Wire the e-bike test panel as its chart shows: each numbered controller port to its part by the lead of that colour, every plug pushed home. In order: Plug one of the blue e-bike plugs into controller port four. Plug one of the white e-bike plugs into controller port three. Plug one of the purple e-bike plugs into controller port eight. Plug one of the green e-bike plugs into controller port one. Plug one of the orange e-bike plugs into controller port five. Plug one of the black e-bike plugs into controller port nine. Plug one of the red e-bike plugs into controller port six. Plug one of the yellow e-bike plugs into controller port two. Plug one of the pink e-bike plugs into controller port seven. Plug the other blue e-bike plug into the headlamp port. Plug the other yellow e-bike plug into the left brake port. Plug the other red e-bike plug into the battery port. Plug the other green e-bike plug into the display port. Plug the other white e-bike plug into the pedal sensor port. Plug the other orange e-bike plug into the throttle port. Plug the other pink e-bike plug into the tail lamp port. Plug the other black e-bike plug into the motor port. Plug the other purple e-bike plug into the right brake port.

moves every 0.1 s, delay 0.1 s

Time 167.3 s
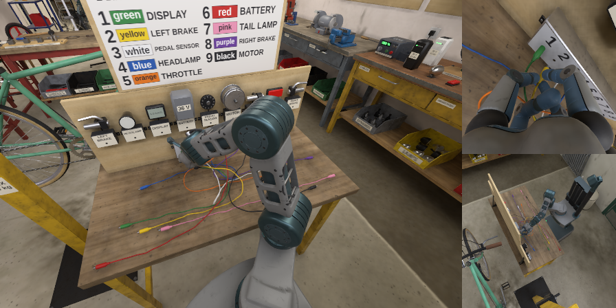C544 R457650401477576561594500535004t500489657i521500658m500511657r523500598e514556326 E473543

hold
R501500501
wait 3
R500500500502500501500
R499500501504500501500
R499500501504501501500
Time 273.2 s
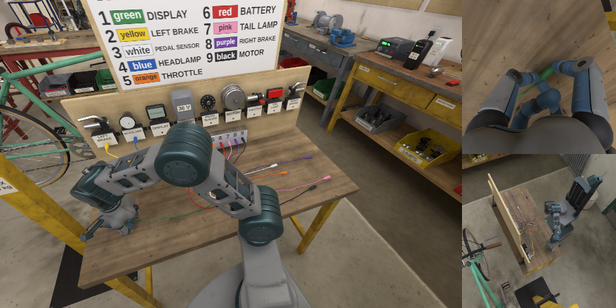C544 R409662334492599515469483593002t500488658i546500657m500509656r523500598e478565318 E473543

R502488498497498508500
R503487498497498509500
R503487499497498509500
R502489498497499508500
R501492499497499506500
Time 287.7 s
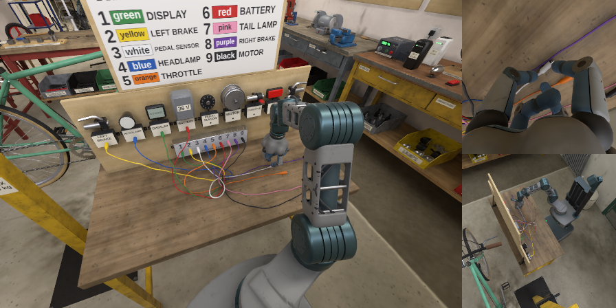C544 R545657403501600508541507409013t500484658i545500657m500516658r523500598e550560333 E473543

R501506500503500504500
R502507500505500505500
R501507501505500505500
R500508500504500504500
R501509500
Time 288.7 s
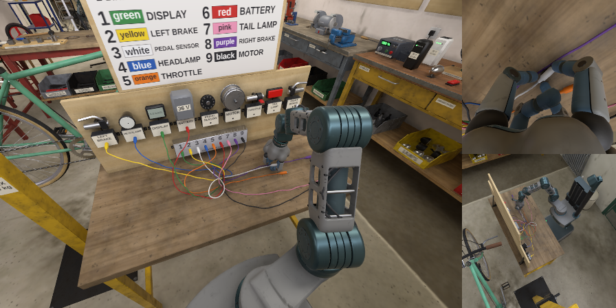C544 R545663404493598516540518410013t500484658i546500657m500516658r523500598e554561332 E473543

hold
hold
hold
hold
hold
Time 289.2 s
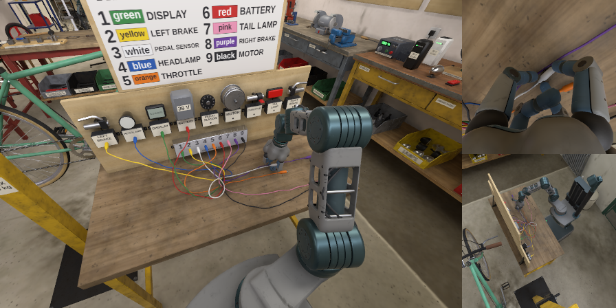C544 R545663404493598516540517410013t500484658i546500657m500516658r523500598e554561332 E473543

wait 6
Rt500502500m500498499
hold
hold
Rt500502500m500498500
Rt500503500m500498500
hold
Rt500504499m500497499
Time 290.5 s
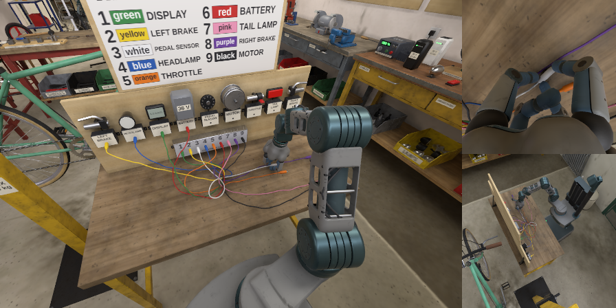C544 R545663404493598516540517410008t500487658i546500657m500513657r523500598e554561332 E473543

Rt500504498m500497499
Rt500505498m500497499
Rt500505498m500497499
hold
Rm500496498
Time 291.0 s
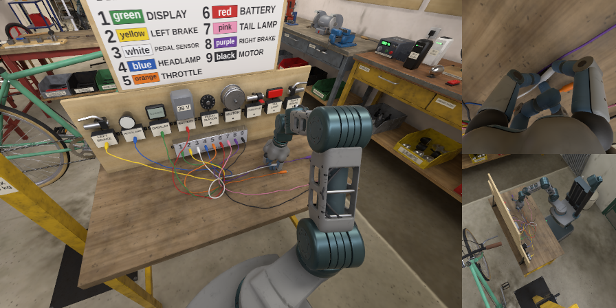C544 R545663404493598516540517410003t500491657i546500657m500512657r523500598e554561332 E473543

Rt500503498
R500500500
R500498500
R500496500501500499500
R499493499502500497500
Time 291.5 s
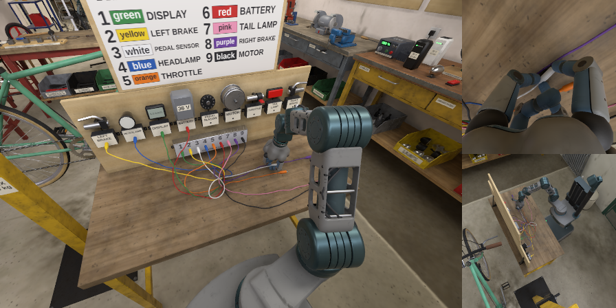C544 R545663404493598516540517410003t500491657i546500657m500512657r523500598e554561332 E473543

R499490498503501494500
R500488497503502492500
R500487497504502491500
R499487497504501491500
R499488498504501491500
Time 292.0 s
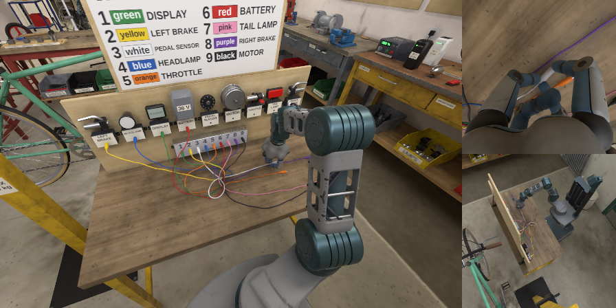C544 R545658403504598521540518410002t500491657i546500657m500512657r523500598e551558327 E473543

R500490498503502492500
R499493499502501495500
R500497499
R500500500500500499500
R500500500
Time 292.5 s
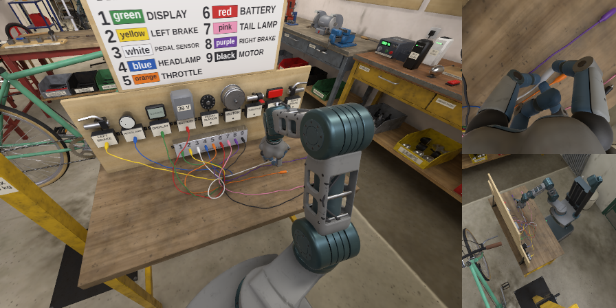C544 R545654402515595526541518410002t500491657i546500657m500512657r523500598e547556324 E473543

hold
hold
Ri489500500
Ri493500502
Ri493500502
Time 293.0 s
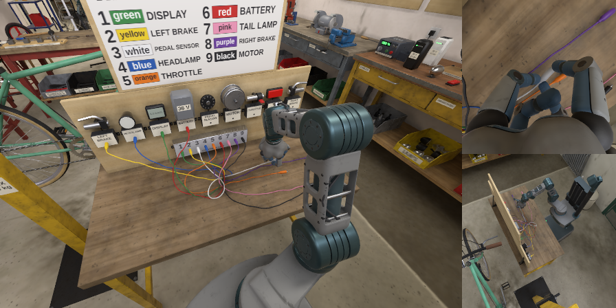C544 R545654402515595526541518410002t500491657i545500657m500512657r523500598e547556324 E473543

Ri493500502
Ri490500500
Ri489500499
Ri488500498
hold
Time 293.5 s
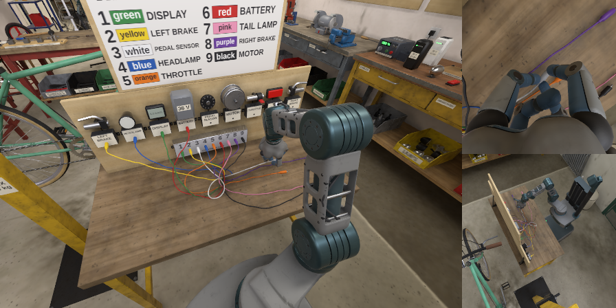C544 R545654402515595526541518410002t500491657i532500659m500512657r523500598e547556324 E473543

hold
R497489497i496500499
R493478494500498499500i496500499
R486473493500492497500i496500499
R480475495500486495500i496500499
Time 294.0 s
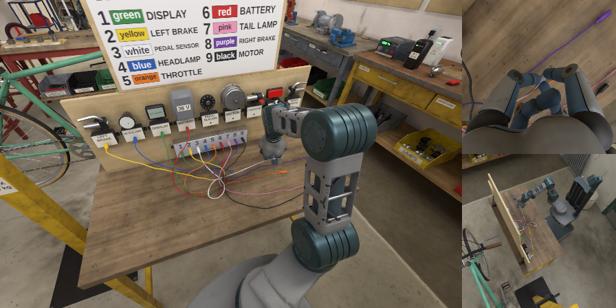C544 R544649401515595526542518411002t500491657i524500658m500512657r523500598e547555321 E473543

R476479497501483495500i496500499
R476484497501482494500
R477487497502482494500
R476487498502482494500
R477487498502482495500
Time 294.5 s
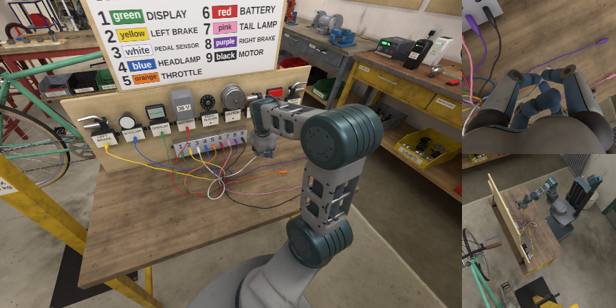C544 R532639399516593533567514427002t500491657i521500657m500512657r523500598e545553315 E473543

R476487498503482495500
R477487498504482495500
R477487497504482495500
R478487497503482496500
R477487498504482496500
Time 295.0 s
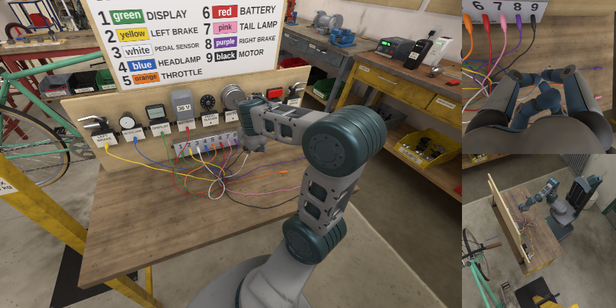C544 R520632398512590543588510454002t500491657i520500657m500512657r523500598e545552312 E473543

R477487498505482497500
R478487498505482497500
R479487498505482497500
R478488498505482497500
R478487498505482498500
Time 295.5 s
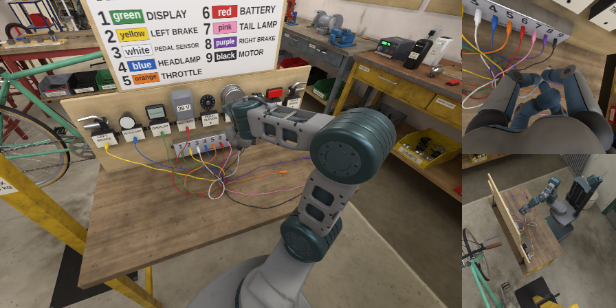C544 R508625397502585553599506487002t500491657i520500657m500512657r523500598e547551308 E473543

R479487498505482498500
R479487498506482499500
R478488498506482499500
R479488499505482500500
R479490503505483500500
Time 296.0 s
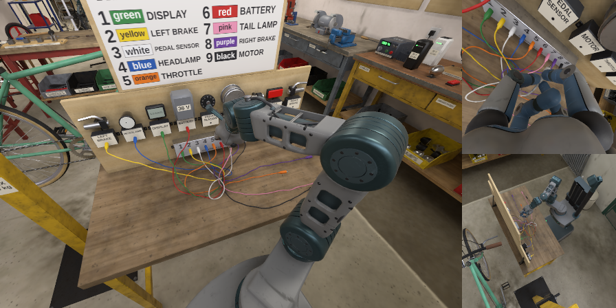C544 R496618396486579559598502520002t500491657i520500657m500512657r523500598e550551305 E473543

R480497513504486500500
R481504522503490500500
R484509527502495501500
R489510526501498501500
R492510524
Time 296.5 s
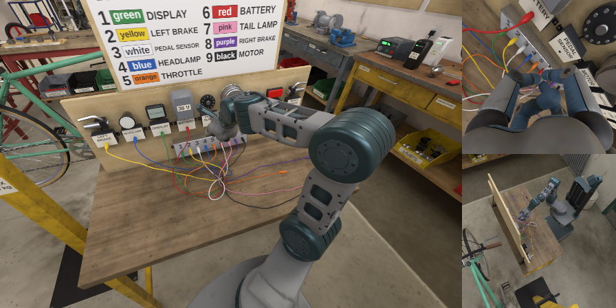C544 R485617404474576560591500541002t500491657i520500657m500512657r523500598e545552310 E473543

R493509520
R496506512
hold
hold
hold
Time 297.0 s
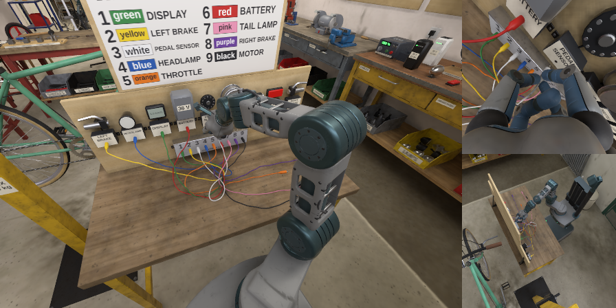C544 R482621412473576560591500541002t500491657i520500657m500512657r523500598e540552317 E473543

R500500500
R500500501501501500500
R499500503
R498500504502502501500
R498500504502503501500
R498500504502503501500
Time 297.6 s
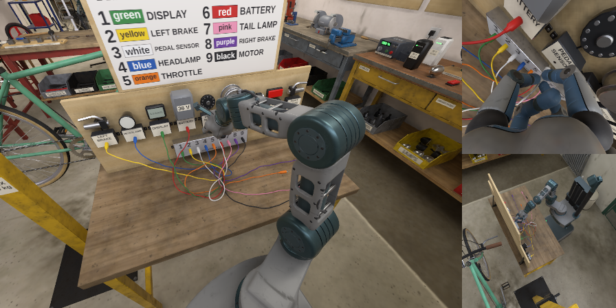C544 R482621414474574561592500540002t500491657i520500657m500512657r523500598e539552317 E473543

R498500504502503501500
R499500504502503500500
R499500504502502500500
R499500504
R499500504
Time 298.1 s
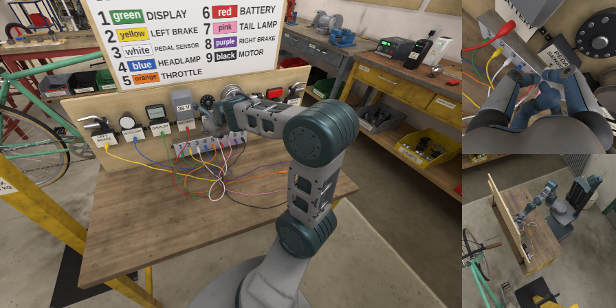C544 R481621416476572565594500535002t500491657i520500657m500512657r523500598e537553318 E473543

hold
R499500501
R499500501
hold
hold
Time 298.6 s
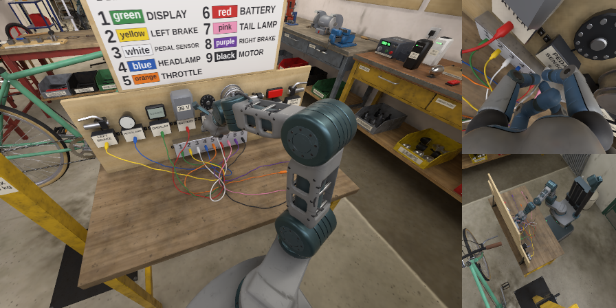C544 R481621417476572565594500535002t500491656i520500657m500512657r523500598e537553319 E473543

R499500503i503500501
R498500505i505500501
R497500507i507500501
R497500508i504500501
R497500509i499500500e498505507
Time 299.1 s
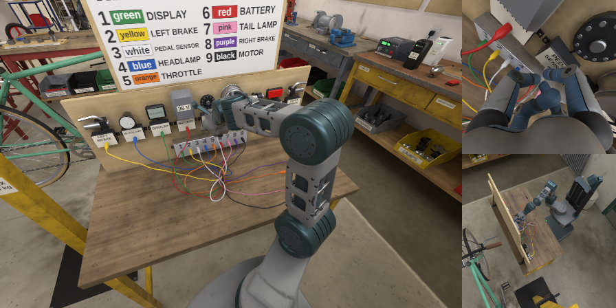C543 R480621418476572565594500535002t500491656i524500658m500512657r523500598e536553320 E473543

R497500510
R497500509
hold
hold
hold
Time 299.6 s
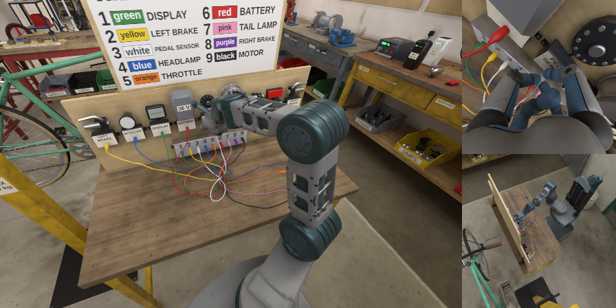C543 R480621420476572565594499535002t500491656i523500658m500512656r523500598e535554322 E473543

R500500502
R501500498
R502500494
R504500491i499500500
R504500489
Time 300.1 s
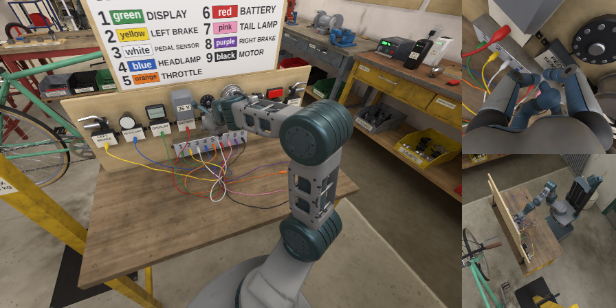C544 R480621418476571566594500535003t500491656i523500658m500513657r523500598e537554320 E473543

R504500490
R502500494
hold
R500500499
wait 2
Rt500492502i507500499m500505501
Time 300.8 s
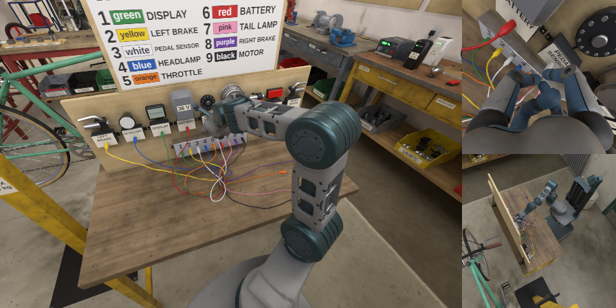C544 R482621415476572566594500535000t500492656i522500658m500511656r523500598e539553317 E473543

hold
Ri507500499m500504501
Ri510500500
R500500500i511500500
Ri511500500
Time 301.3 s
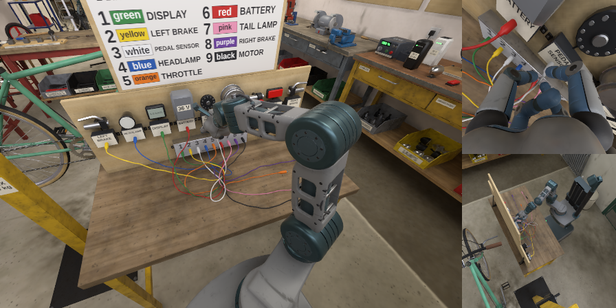C544 R482621415476572565594500535012t500484658i532500657m500515657r523500598e539553317 E473543

Ri511500500
hold
hold
hold
R503490494500501500500
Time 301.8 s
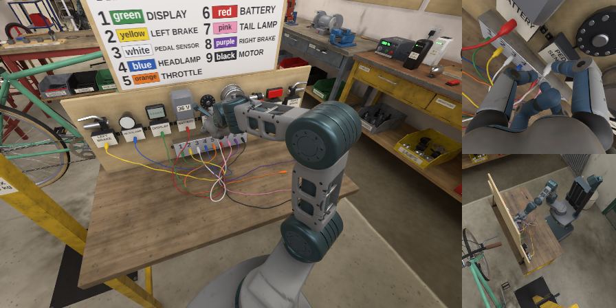C544 R482621415476572566594500535012t500484658i544500657m500515657r523500598e539553317 E473543

R507480488499503500500
R515478481497507499500
R522484478495512499500
R526492477493516498500
R528498478493518498500
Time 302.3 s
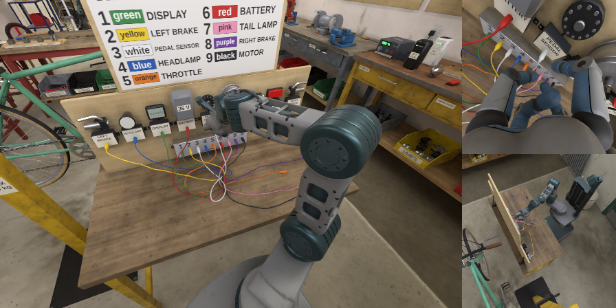C544 R489613406484575565597500523012t500484658i545500657m500515657r523500598e543552311 E473543

R528502481492518499500
R528503483492518499500
R527505485492518499500
R525507487492518500500
R525509490492519500500
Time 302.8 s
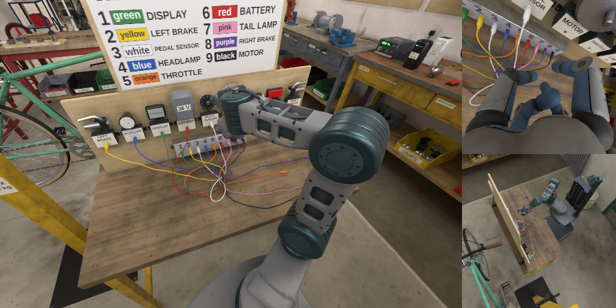C544 R504614397504583556600501492012t500484658i545500657m500515657r523500598e545551309 E473543

R525510493492519500500
R524511495493518501500
R524511495493518502500
R525511495493518503500
R524512496493517503500
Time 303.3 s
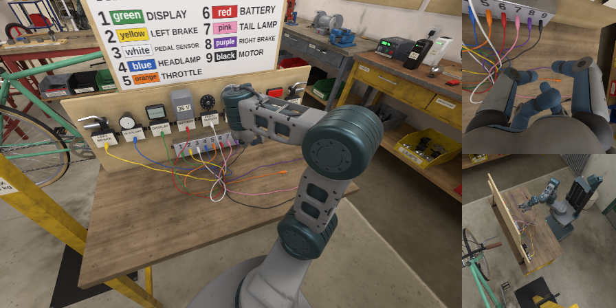C544 R517620393518590540591500459012t500484658i545500657m500515657r523500598e543552311 E473543

R524512496494517503500
R524511496494518503500
R524511496494518504500
R524512496494517505500
R524513497495517505500
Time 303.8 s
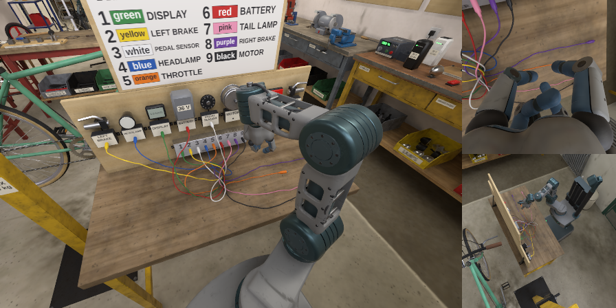C544 R530626390522595523574500432012t500484658i545500657m500515657r523500598e544552313 E473543

R524514499495517505500
R523516502496518506500
R522518504496518506500
R521520506497517506500
R520521509497517507500
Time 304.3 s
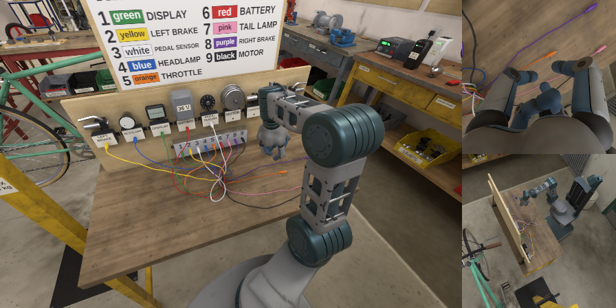C544 R542635390517598509549499413012t500484658i545500657m500515657r523500598e546553317 E473543

R521522510498517507500e512509516
R520524509498516507500
R516528507499513506500
R512532505500509504500
R507531503500505502500
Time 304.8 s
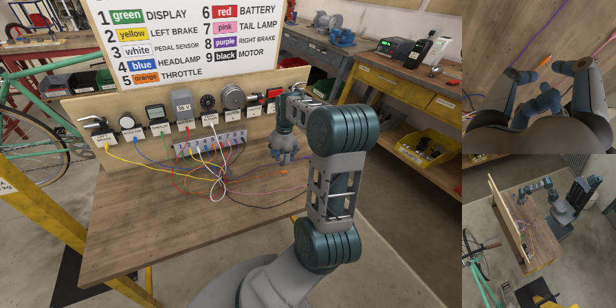C544 R551648394507600501523499403012t500484658i545500657m500515657r523500598e551557326 E473543

R503525501
R501515500
hold
hold
hold
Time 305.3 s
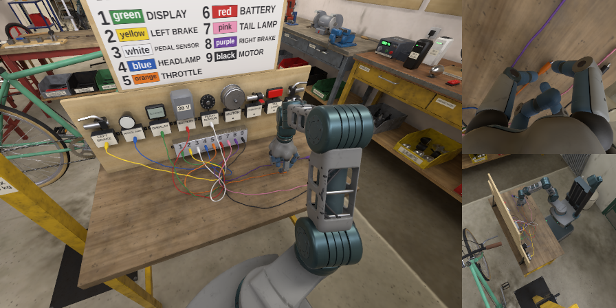C544 R553657395506600501520500402012t500484658i545500657m500515657r523500598e552559330 E473543

hold
R500501500498500500500
R500503501495500501500
R500505502493500501500
R501505502492500501500
R501505501492500501500
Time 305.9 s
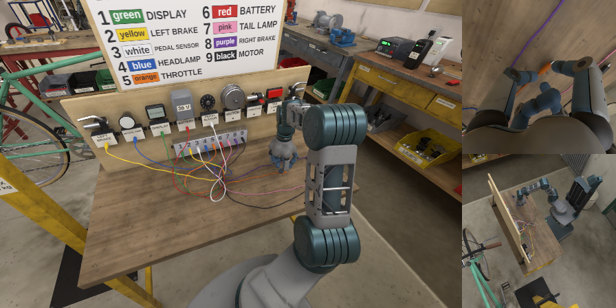C544 R553658395505600494520493402012t500484658i545500657m500515657r523500598e552561334 E473543

R501505501493501501500
R500507501494501501500
R500508501
R500509500498500500500
R500507500
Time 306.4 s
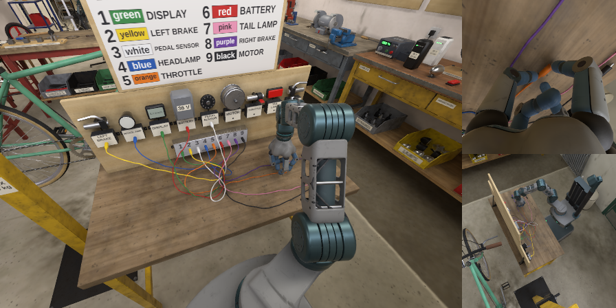C544 R553662395503599484519483403012t500484658i545500657m500515657r523500598e552565341 E473543

R500504500
R500502500
hold
hold
hold
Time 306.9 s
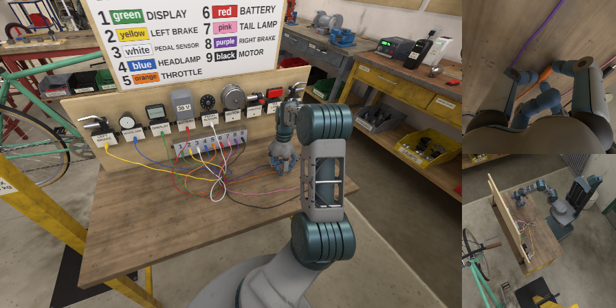C544 R553663395504598483519483403012t500484658i545500657m500515657r523500598e551566342 E473543

R500500500500500501500
R500501500500500502500
R500501500
hold
hold
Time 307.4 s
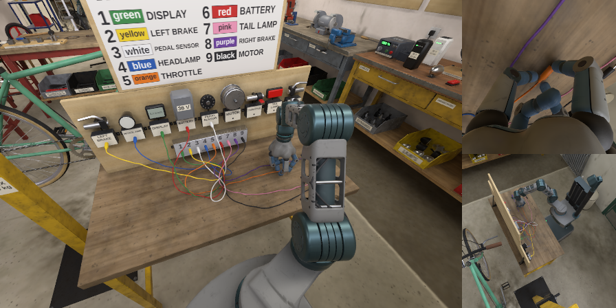C544 R553663395503599483519483403012t500484658i545500657m500515657r523500598e552566342 E473543

hold
hold
R500501500500500501500
hold
hold
hold
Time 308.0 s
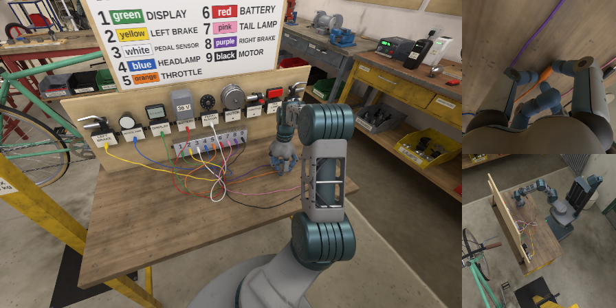C544 R553663395502599483519483403012t500484658i545500657m500515657r523500598e552565342 E473543

hold
Rt500502500m500498499
hold
Rt500502500
Rt500503499m500498500
Rt500503499
Rt500503499
Rt500503499m500498499
Rt500503499m500497499
Rt500503499
Rt500503499
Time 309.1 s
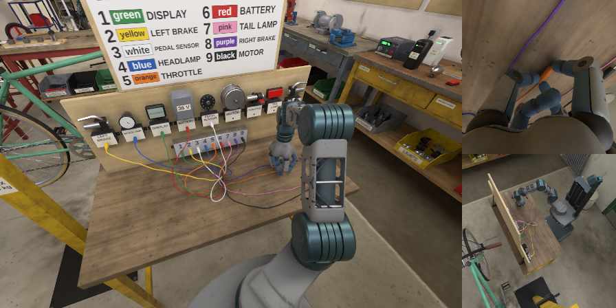C544 R553663395502599483519483403004t500490657i545500657m500512657r523500598e552565342 E473543

hold
hold
R499499500
R499497500
R499494501500499498500
R499492501501499495500
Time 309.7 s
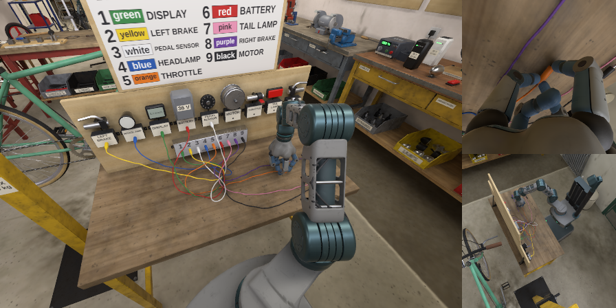C544 R553662395502599483519483403003t500490657i545500657m500512657r523500598e552565342 E473543

R498489501501499492500m500497498
R498488501502499491500
R498487502502498490500
R498488502502498490500
R498490502501498491500
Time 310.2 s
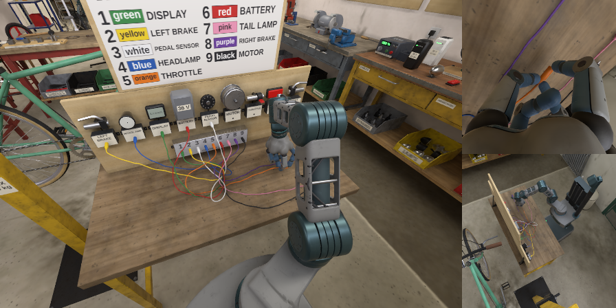C544 R553656396517598487519483403003t500490657i545500657m500512656r523500598e546563340 E473543

R499492501501499493500
R499495501500499495500
hold
R500500500500500499500
hold
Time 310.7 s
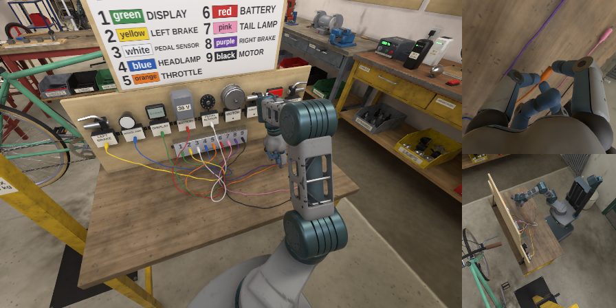C544 R552653397525596488520483404003t500490657i545500657m500512656r523500598e541563341 E473543

hold
hold
Ri493500502
hold
Ri493500502
Ri491500501
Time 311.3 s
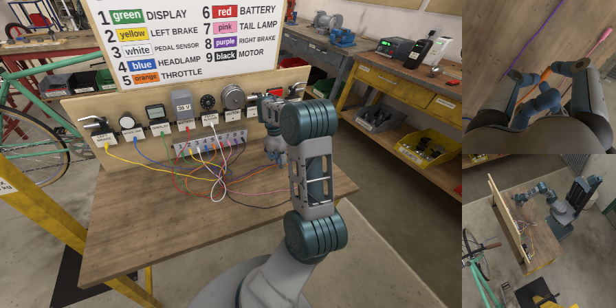C544 R552653397525596488519483403003t500490657i541500658m500512656r523500598e541563341 E473543

Ri489500500
Ri488500499
Ri488500498
hold
hold
